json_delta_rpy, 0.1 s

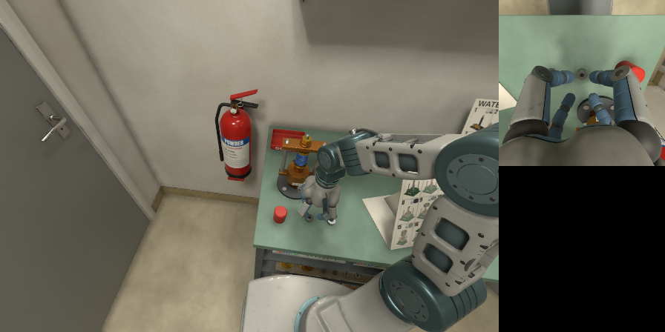R 398 12 896, 0 0 -100, 72 70 0, 44, tips 0 -31 158, 31 0 157, 0 32 158, -32 0 158. Base. Camera 15 173 1559, 62 8 -78, 13 -99 0

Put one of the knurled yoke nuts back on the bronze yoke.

{"arm": {"position": {"x": -0.1, "y": 0.0, "z": -12.3}, "grip": 0.28}}
